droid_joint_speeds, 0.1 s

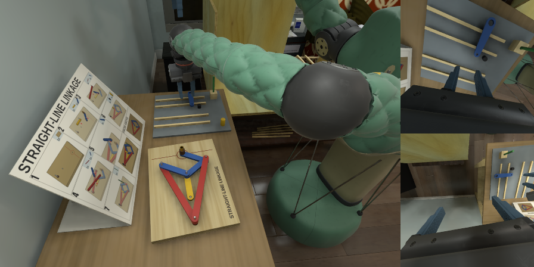R joints -18 126 26 100 124 -88 23, 685 -511 321, 0 0 -100, 0 100 0, 110. L joints 108 6 -102 89 -72 81 -11, 722 -220 103, -1 1 -100, -100 1 1, 35. Torso joints 476. Camera 845 466 576, -17 -69 -71, -97 26 -1

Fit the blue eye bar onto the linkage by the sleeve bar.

[0.00, 0.01, 0.00, 0.00, 0.00, 0.00, 0.00, 0.00, -0.07, -0.31, 0.05, -0.17, -0.04, 0.00, -0.15, 0.68, 0.000]
